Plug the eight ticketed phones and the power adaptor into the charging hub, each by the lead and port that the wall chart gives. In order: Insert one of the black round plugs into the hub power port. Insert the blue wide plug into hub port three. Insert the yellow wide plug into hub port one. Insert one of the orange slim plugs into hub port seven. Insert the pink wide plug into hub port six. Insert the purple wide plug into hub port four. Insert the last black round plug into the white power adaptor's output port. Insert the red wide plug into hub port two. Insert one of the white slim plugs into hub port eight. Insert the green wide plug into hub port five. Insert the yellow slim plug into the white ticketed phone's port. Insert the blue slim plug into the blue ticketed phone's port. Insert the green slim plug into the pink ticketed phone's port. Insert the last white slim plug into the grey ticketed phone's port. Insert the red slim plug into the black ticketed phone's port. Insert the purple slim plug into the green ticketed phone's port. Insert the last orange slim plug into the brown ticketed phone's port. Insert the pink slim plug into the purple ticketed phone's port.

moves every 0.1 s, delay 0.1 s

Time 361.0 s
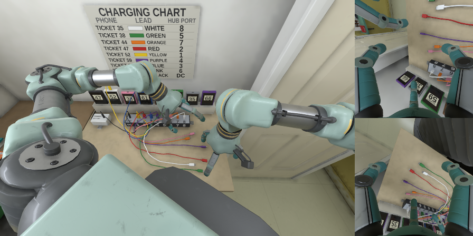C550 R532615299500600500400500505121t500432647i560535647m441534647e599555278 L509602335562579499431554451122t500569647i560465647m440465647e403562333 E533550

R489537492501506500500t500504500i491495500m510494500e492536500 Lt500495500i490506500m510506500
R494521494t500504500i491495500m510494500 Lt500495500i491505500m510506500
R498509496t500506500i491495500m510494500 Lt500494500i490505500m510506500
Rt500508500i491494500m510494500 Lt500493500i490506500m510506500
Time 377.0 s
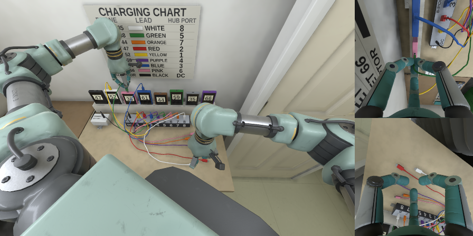C550 R520626305500600500400500502023t500481633i517509633m483510632e587563283 L435602387496600505550506414000t500508646i507497647m493497646e395549328 E533550

L500504498
L501505498
L501507499500500500500
L501508499
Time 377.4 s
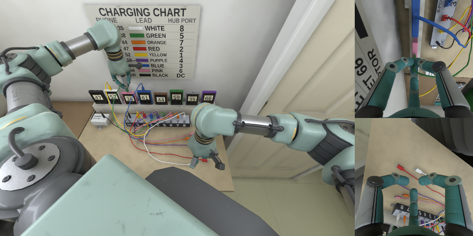C550 R520626305500600500400500502023t500481633i517509633m483510632e587563284 L435603388496600505550506414000t500508646i506496647m493497646e395549328 E533550

L500508499
L500508498
hold
hold
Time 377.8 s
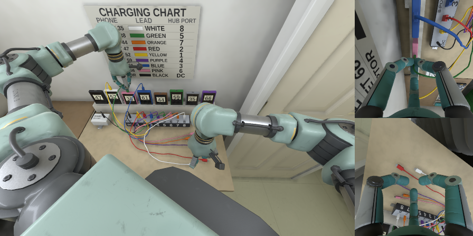C550 R520626305500600500400500502023t500481633i517509633m483510632e587563284 L435604388496600505550507414000t500508646i506496647m493497646e395549328 E533550

hold
R500502499t500501500i499500500m501500500 L500502498m515508490
R500505499t500503498i496499498m503498498 L500500498t500494496i489506492m509504494
R499509499t500501500i499500500m501500500 L500499498t500504499i502499497m498498498
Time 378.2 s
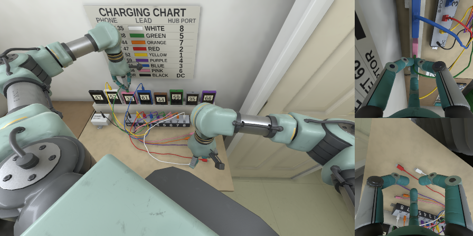C550 R520627305500600500400500502021t500482633i516509632m484509632e587564284 L435604388496600505550506414000t500508646i506496647m493497646e395549328 E533550

R499511499 L500498498t500511501i510494500m490493501
R498513498 L500492498t500512502i512493501m488492502
R499513498 L501482496501501500500t500511502m490493502
R499513497 L504468489503508497500t500504501i505497501m495497501
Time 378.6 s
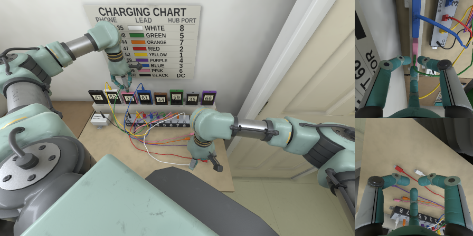C550 R520631304500600500400500502021t500482633i516509632m484509632e586567283 L435602387496600505550506413023t500520647i517490647m483490647e395549327 E533550

R499513498 L508459480505516495500i501499500m499499500
R499514498 L516464472507523492500t500499500
R498514498e496518497 L525477466508527491500
R498514499 L534490463508530490500
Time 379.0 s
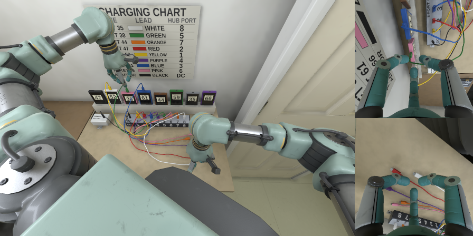C550 R519636305500600500400500502021t500482633i516509632m484509632e586572282 L440591380506599512529510405026t500521647i518490647m482489647e389547322 E533550

R498513499 L538496463508531490500
R499512499 L540499463508531489500
R500511499 L540499463508531489500
R500513499 L541501463508531489500
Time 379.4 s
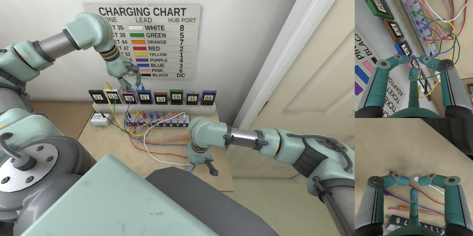C550 R519641305500600500400500502021t500482633i516509632m484509632e585576281 L454590367524596517494519402026t500521647i518490647m482489647e385547316 E533550

R500515499 L541503463508531489500
R500515498 L541508462508531489500
R500511499 L541513462508531489500
L541516462509531489500
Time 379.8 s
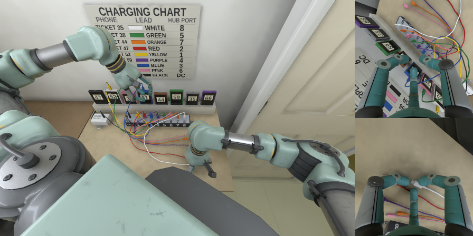C550 R519646305500600500400500502021t500482633i516509632m484509632e584580280 L469593355541590514462531413026t500521647i518490647m482489647e383547314 E533550

L542518462509531489500
R500499498500499501500 L542518462509531489500
L541518463508530490500
L535515468507525491500
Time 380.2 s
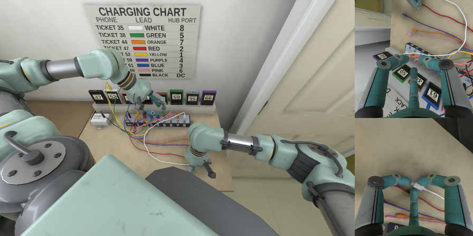C550 R519647305500600500400500501021t500482633i516509632m484509632e584581280 L484600342556583505438546436026t500521647i518490647m482489647e385549316 E533550

L527511475506519493500
L516506485504511496500
Rt500499500 L507502492502506498500
hold
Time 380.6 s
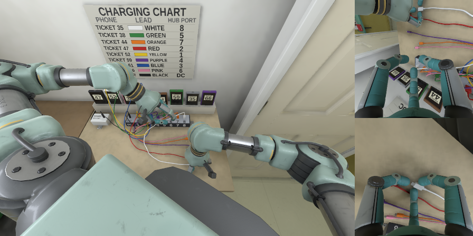C550 R518647305499600500400499501021t500482632i516509632m484509632e584581279 L491603336561579499431553451026t500521647i518490647m482489647e387550319 E533550

hold
hold
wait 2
Rt500505500i496498500m504498500
hold
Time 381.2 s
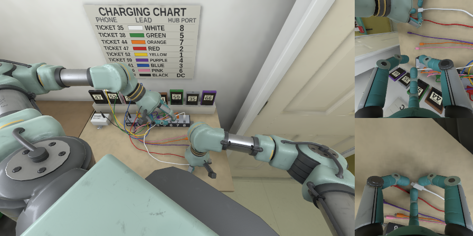C550 R518647305499600500400499501020t500482632i516509632m485509632e584581280 L491603336561579499431553451026t500521647i518490647m482489647e387550319 E533550

Ri496497500m504497500
Rt500504500i496497500m504497500
Rt500504500i501500500m499500500
Rt500501501i500501500
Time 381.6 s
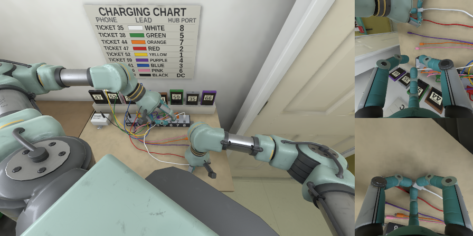C550 R519647305499600500400499501012t500487633i513507633m487507633e584581280 L491603336561579499431553451026t500521647i518490647m482489647e387550319 E533550

Rt500500499i496499498m504498498
Rt500501498i493497496m506497497
Rt500501498i495497497
hold
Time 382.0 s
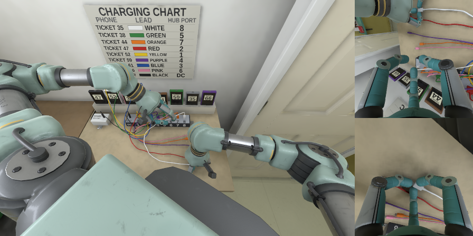C550 R518647305499600500400499501011t500488631i513507633m487506633e584581280 L491603336561579499431553451026t500521647i518490647m482489647e387550319 E533550

Ri495498497m505499497
hold
Ri494498497
hold
R501497499m506499497 L504498498t500503500i503498500m497499500
R501494499 L510498498
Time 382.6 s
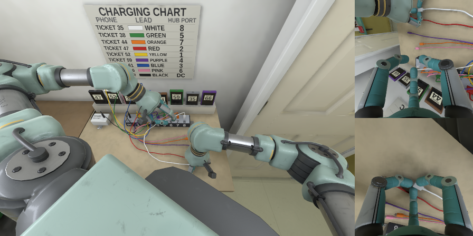C550 R519647305499600500400499501011t500488631i513506633m487506633e584581280 L491603336561579499431553451027t500522647i518489647m482489647e387550319 E533550

R501488500 L518498498e514502517
R502482503500500503500 L525498498m499499500e521503522
R506477510500500508500 L528497498e524502524
R511474520500501516500 L530498498
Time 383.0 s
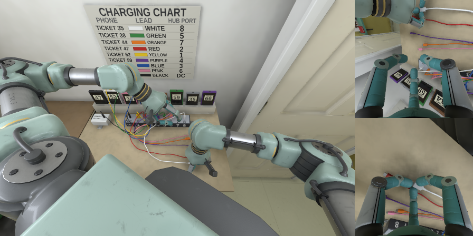C550 R519642306496600500400496501011t500488631i513506633m487506633e586578280 L499603336561579499431553451032t500524647i521488647m479488647e393552326 E533550

R515474528500501522500 L531497498500499500500
R518475532501500525500 L531497498
R518478532501500526500 L531497498
R518479532502500526500 L530497498
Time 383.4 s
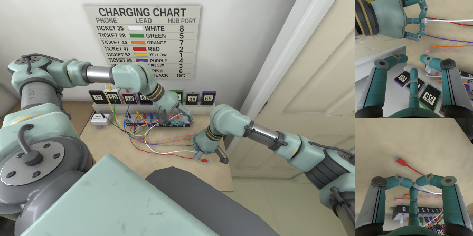C550 R524634317469595500405469501011t500488631i513506633m487506633e596582272 L509603335561579499431553451032t500524647i521488647m479488647e403553334 E533550

R517479532501501526500t500500501i494498496 L530497498
R517479532501500526500 L529497498
R517479532501500526500 L530498497
R517480532501500526500 L530498498
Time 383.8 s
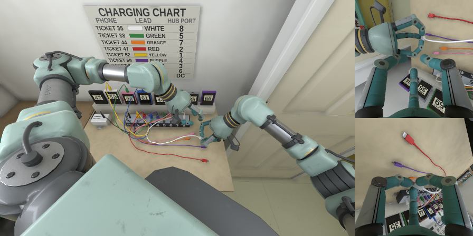C550 R529626329441581500419441502011t500488632i513506633m487506633e598587268 L519602335561579499431553451032t500524647i521488647m479488647e413555341 E533550

R515482529501501524500i493499496 L528498498
R512485524501501520500 L522497498
R508490515501501513500 L515497498
R504493507501500507500
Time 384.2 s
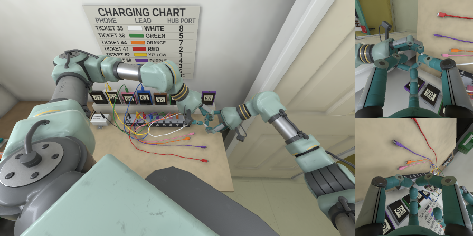C550 R532621338423563501437423502010t500488632i513506632m487506633e595588269 L527602335561579499431553451032t500524647i521488647m479488647e421555344 E533550

hold
hold
Rm507500496
R500499498 L501499498
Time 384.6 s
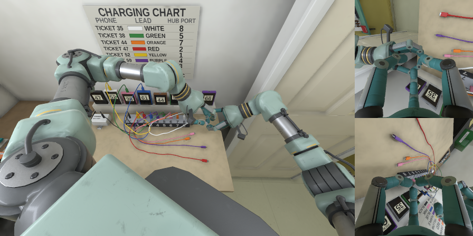C550 R533620339421561501439421501010t500488632i512506632m488506633e595589269 L528602335562579499431553451032t500524647i521488647m479488647e422555345 E533550

Ri494499497
hold
L501500498
hold
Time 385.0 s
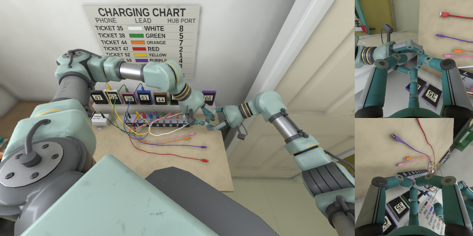C550 R533620339421562501439421501010t500488632i513506633m488507632e595589269 L528602335562579499431553451032t500524647i521488647m479488647e422555345 E533550

hold
hold
L500505500502499503500t500497500i497502500m503502500
Rm506498497 L499510502504497506500t500495498i495503498m505503498
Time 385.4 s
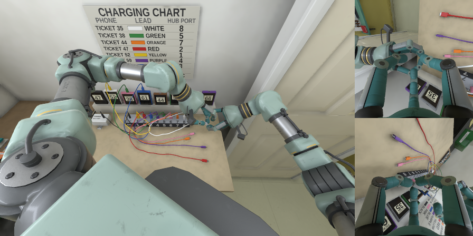C550 R533620339421562501438421501010t500488632i513505633m488507632e595589269 L528602335561579499431553451031t500524647i520488647m480488647e423555345 E533550

Ri493500497 L499514504506496508500t500497500i497502500m503502500
L499515504505496508500t500495498i495503498m505503498
Rm506498496 L501515504504498506500t500501501i501500501m499499501
L502515504m499499501
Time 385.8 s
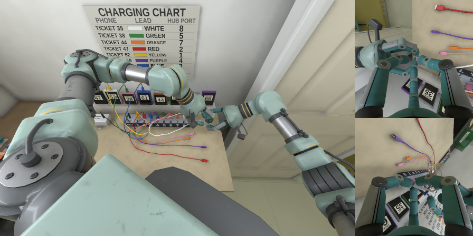C550 R533620339421562501438421501011t500488632i513505633m487506633e595589269 L528608337554584506428549451021t500519646i516491646m484491645e427556347 E533550

Rt500501499i495499497m505498497 L504514502t500502501i502499501m498499501
L504511500e505503502
Le505503501
Rt500501499 L502501499
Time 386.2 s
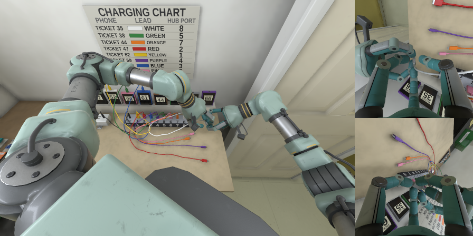C550 R533620339421562501438421501011t500488632i513505633m487506633e595589269 L529612338553585507428549451025t500521647i518490647m482490647e429557347 E533550

hold
hold
hold
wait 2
L500498498
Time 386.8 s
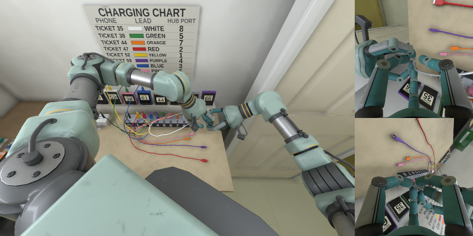C550 R533620339421562501438421501011t500488632i513505633m487506633e595589269 L529613338553585507428549451025t500521647i518490647m482490647e429558347 E533550

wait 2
Lt500494500i496503500m504502500
hold
L500498499t500494500i495503500m504502500
Lt500494500i495502500m504503500
Rm506499497 Lt500494500i495502500m504503500
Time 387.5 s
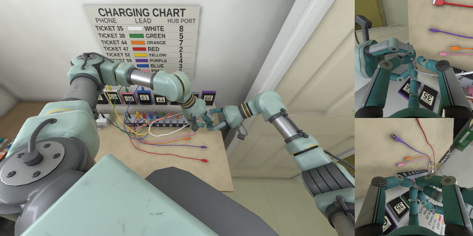C550 R533620339421562501438421501011t500488632i513505633m487506633e595589269 L529613339553585507428549451015t500514647i514493647m486492647e429558347 E533550

Lt500494500i495503500m504503500
Lt500494500i495503500m505502500
Lt500499500i495503500m505502500
Lt500501499i495503500m505502500
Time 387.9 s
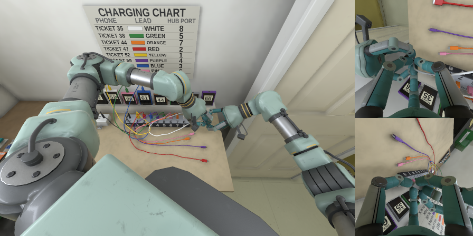C550 R533620339421562501438421501011t500488632i513505633m487506633e595589269 L529613339553585507428549451004t500509648i508495647m490495647e429558347 E533550

Lt500494497i495503497m505503497
Lt500489495i490505493m509505494
Li489505492m510505493
Lt500489495i489506493m511506493
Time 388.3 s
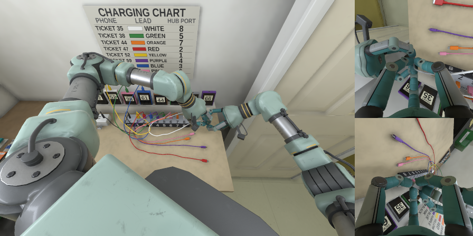C550 R533620339421562501439421501011t500488632i513505632m487506633e595589269 L529613339553585507428549451001t500507647i507496647m492495647e429558347 E533550

Lt500489495i488507493m512507493
Rt500500499i496500498m505500497
hold
Li488508492
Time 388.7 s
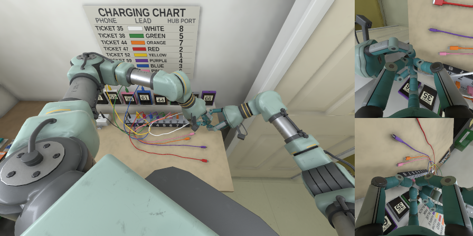C550 R533620339421561501439421501011t500487632i513505632m487506633e595589269 L529613339553585507428549451000t500506647i507495647m492495647e429558347 E533550

Rm504499498
Ri497500498m503500498
Rt500497500i500502499m500502499
Rt500494501i503504500m497504500
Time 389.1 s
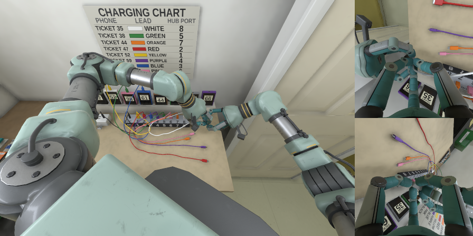C550 R533620339421562501439421501011t500487632i513505632m487506632e595589269 L529613339553585507428549451000t500506647i507495647m492495647e429558347 E533550

Rt500493501i505505501m496504501
Rm496504501
Rt500498500m498502500
hold
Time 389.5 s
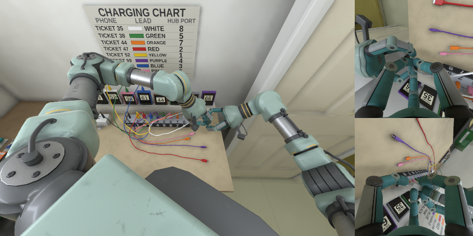C550 R533620339421562501438421501024t500480632i517510633m483510632e595589269 L529613339553585507428549451000t500506647i507495647m492495647e429558347 E533550

hold
R502497498
R505495498
R511494498 L500496500499497501500
R518494498 L499491503498494501500
R522495499 L498482509497487503500
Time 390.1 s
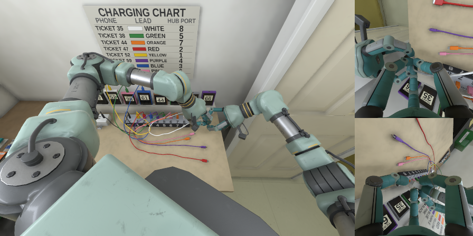C550 R535619339421562501438421501024t500480632i518510633m483510632e596588269 L529612339552585507429548449000t500506647i507495647m492495647e429557347 E533550

R522496499 L497471516494478505500
R516498497500500498500 L496462521492471507500
R508500493500501496500 L496457524491468508500
R500501487499502490500 L495457525491467508500
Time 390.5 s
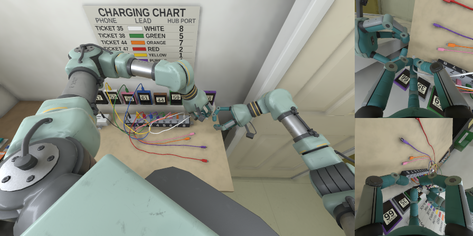C550 R542619339422562501438422501024t500480632i518510633m483510632e599586268 L527603345544589514442540429000t500506647i507495647m492494647e433547349 E533550

R495502479499503483500 L495459526491467508500
R492503472498503478500 L495466528491467508500
R491503468498504475500 L494475531491467508500
R490504468497504475500 L493486534491467508500
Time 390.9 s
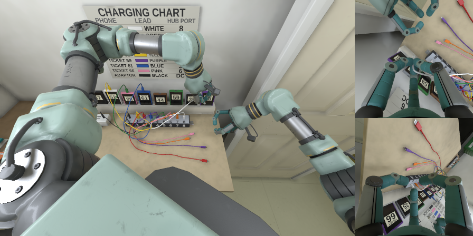C550 R540620332436577503423436505024t500480632i518510633m483510632e604583265 L525590356529594518472526408000t500506647i507495647m492494647e438534349 E533550

R490504469497504474500e504479507 L493494536491467508500
R491505469497504475500 L493500538491467508500
R490505469497504475500 L493502539491467508500
R490505468497504475500 L493503538491467508500
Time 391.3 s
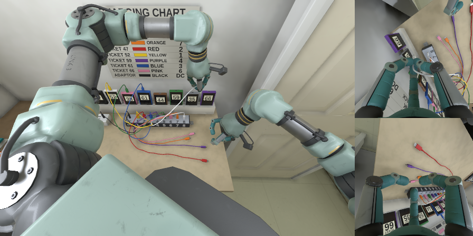C550 R538623322463593503408463511024t500480632i518510633m483510632e605575268 L522588369513598515510514401000t500506647i507495647m492494647e445529349 E533550

R490505468497503474500 L493506535491467508500
R492505471498503476500 L494511527492471507500
R493504476498503481500 L496517515494476506500
R496502484499503487500 L499517505496484504500
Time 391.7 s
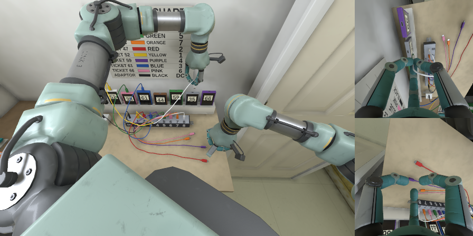C550 R535625311492600501402492516024t500480632i518510633m483510632e599564276 L519592380500600506545505411000t500506647i507495647m492494647e454528349 E533550

R498500490 L500511499
R500499495 L501504498500497501500
hold
L501498498501500500500
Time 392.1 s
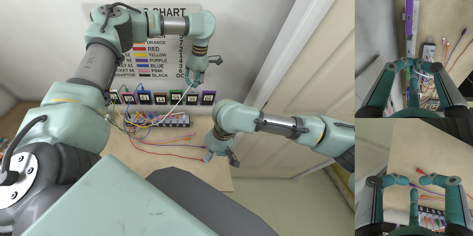C550 R535626308501600501402500518024t500480632i518510633m483510632e597561277 L519596381497600503554504416000t500506647i507496647m492494647e457529350 E533550

L500498498
hold
hold
hold
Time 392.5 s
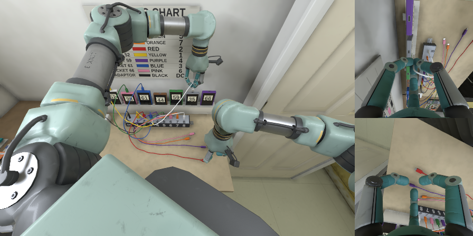C550 R535626309500600501402500518024t500480632i518510633m483510632e597561277 L519596381497600503554505416000t500506647i507496647m492494647e456529350 E533550

L500500500
L501502502500501500500
L501505505500502500500
L501506507500503500500
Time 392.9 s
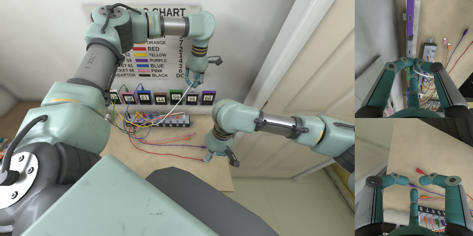C550 R535626309500600501402500518024t500480632i518510633m483510632e597561277 L519597383497600503554505416000t500506647i507496647m492494647e457530350 E533550

L500507507
L500506506501502501500
L500505503
L501505500
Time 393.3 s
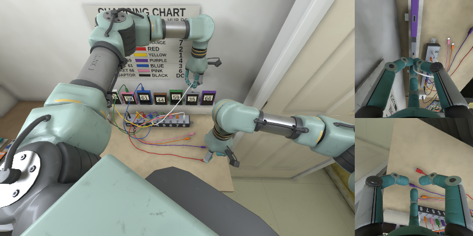C550 R535626308500600501402500518024t500480632i518510633m483510632e597561277 L519600385496600504551505414000t500506647i507496647m492494647e458533350 E533550

L500505498
L500505498
L500504498
L500505498i487508492m513508492
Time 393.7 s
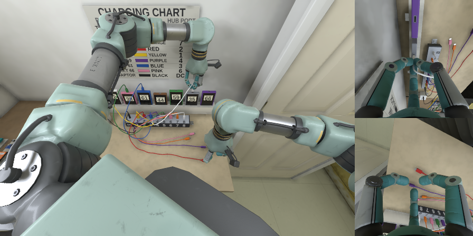C550 R535626309500600501402500518024t500480632i518510633m483510632e597561278 L519601385496600504551506414000t500506647i507496647m492494647e459534351 E533550

L500506499t500488493i485509490m514509490
L500507499t500487492i484510489m516510489
L499509499t500486492i483510488m517511489
L499509498
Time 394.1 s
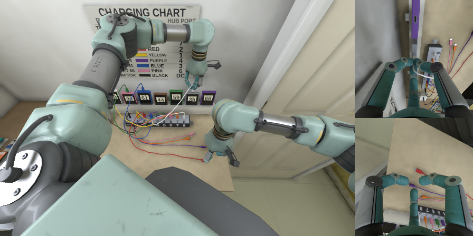C550 R535626309500600501402500518024t500480632i518510633m483510632e597561278 L519602386496600505551506414000t500505646i507496647m492494646e459534351 E533550

hold
L500508498
hold
hold
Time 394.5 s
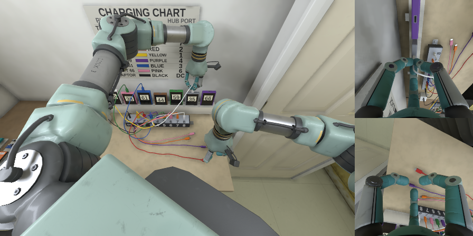C550 R535626309500600501402500518024t500480632i518510633m483510632e597561278 L519603386496600505551506414000t500505646i507496646m492494646e459535351 E533550

Rt500502500i499499499m500499500 L499505498
R500502499t500502499i498499498m501499499 L499503498499500500500t500490494i486508491m514509491
R499505499t500504498i495497497m504497498 L499500498t500501498i497502496m504503496
R499510499t500501500i499499500m501499500 Lt500512500i508496499m494497499
R498512499t500502500i497498499m503498499 L500498498t500514500i511494500m490495500
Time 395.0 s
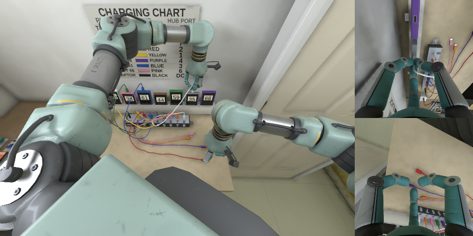C550 R534628309500600500402500518018t500483631i514508631m485508631e597562278 L519603386496600504551505414003t500509645i508495645m491495645e459535351 E533550

R499513499t500499502i501501502m499501502 L500492498t500514501i512493501m489494501
R498513498t500499501i501501501m499501501 L500482496501501499500t500507501i507496502m493496502
R499512498500500500500 L499468489503508497500t500502501m498499501
R498513498 L497459481505516495500t500499500
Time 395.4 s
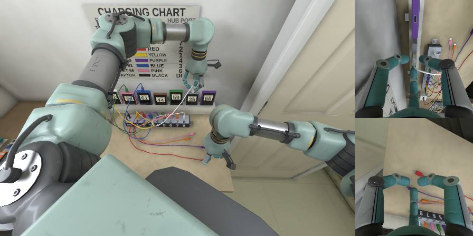C550 R534633308500600500402500518019t500482633i515509632m484509632e596566277 L519599385497600505549505413027t500522647i519489647m481489647e457532350 E533550

R498513499e496517498 L493464472507524492500i499500500
R498514499 L489477467508528491500
R498513499 L486490464508530490500
R499513499500500500500 L486496464508530490500
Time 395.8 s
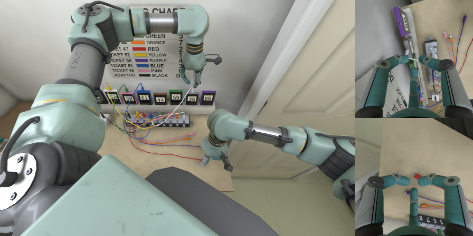C550 R533638309500600500402500518020t500482633i516509632m484509633e595571277 L516589375510599513521511403025t500521647i518489647m482490647e442530349 E533550

R499512499 L486499464508530490500
R500511499 L487500464509531489500
R500513499 L486501464509531489500
R500516499 L486504464509531489500
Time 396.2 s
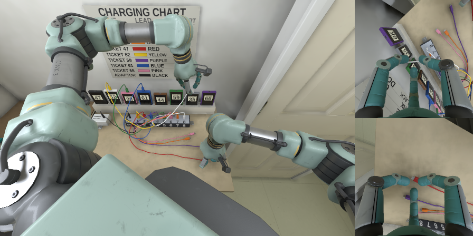C550 R533642309500600500402500518020t500482633i516509632m484509633e594575276 L512590363529594517486521403025t500520646i518489647m482490647e425536345 E533550

R500515498 L485509464508531490500
R500510499 L485513464509531490500
R500505499 L485517464509531490500
L486519463509531489500
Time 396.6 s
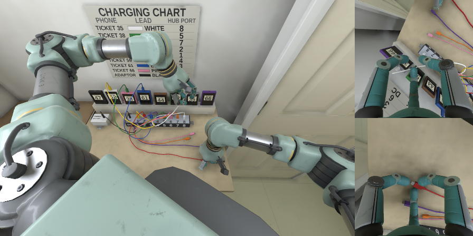C550 R533647309500600500402500518020t500482633i516509632m484509633e594579275 L507594351546588513455535418025t500520646i518489647m482490647e410545339 E533550

L486520463508531489500
L486520464508530490500
Rt500499500 L488517470507526491500
L491512477506520493500
